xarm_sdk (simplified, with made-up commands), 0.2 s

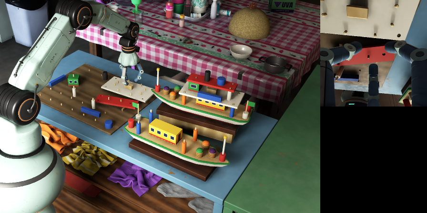R 595 -18 119, 0 -1 -100, -33 -94 1, 44, tips 0 -30 146, 26 15 146, -26 15 146. Base. Camera -726 -1010 1124, 70 43 -57, 54 -84 3
arm.set_servo_cartesian([595.4, -18.1, 118.9, 179.6, -0.3, -19.3])
arm.set_gripper_position(262)
arm.move_thumb(0.0, -30.4, 146.0)
arm.move_index(25.7, 14.8, 146.4)
arm.move_middle(-25.9, 14.5, 146.1)
base.move(0.0, 0.0, 0.0)

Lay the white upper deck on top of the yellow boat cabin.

arm.set_servo_cartesian([627.5, 7.2, 94.9, 180.1, -0.2, -22.8])
arm.move_thumb(0.0, -30.5, 146.0)
arm.move_index(25.8, 14.8, 146.3)
arm.move_middle(-26.0, 14.5, 146.1)
base.move(-0.1, 0.0, 0.0)
